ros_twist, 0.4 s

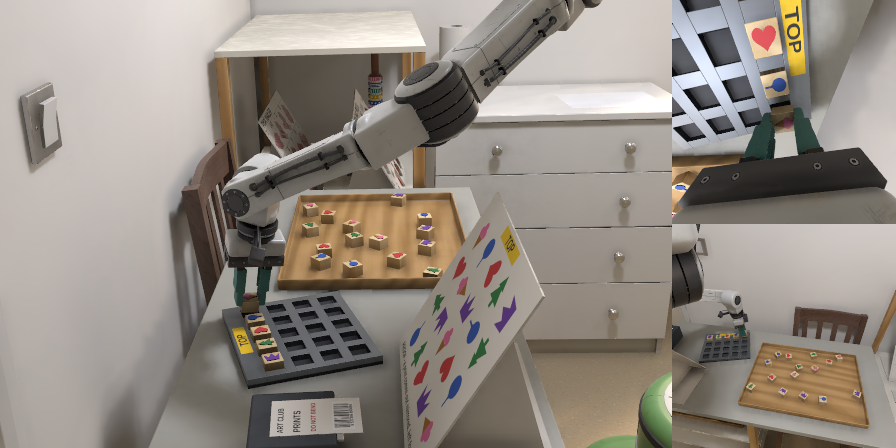R 870 125 49, 17 -9 -98, 93 35 13, 29. Base. Camera 612 1366 660, 8 -93 -36, -100 -7 -3

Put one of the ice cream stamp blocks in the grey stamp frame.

twist: {linear: {x: -0.006, y: 0.002, z: -0.017}, angular: {x: 0.01, y: 0.00, z: 0.00}}
gripper: {position: 0.000}
cmd_vel: {linear: {x: 0.000, y: 0.000}, angular: {z: 0.000}}
